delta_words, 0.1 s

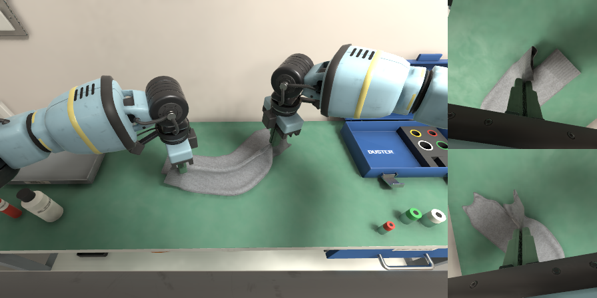R 144 457 410, 0 100 3, 34 2 -94, 3. L -107 459 319, -1 100 -2, -34 1 94, 3. Base. Head 0 50. Camera 1392, 0 77 64, 100 0 0

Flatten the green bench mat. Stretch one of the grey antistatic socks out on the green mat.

R left 10 down 26 away 29 tipaway 2 open 3 L left 12 down 26 away 28 tipaway 0 open 3 B500500500 E501500
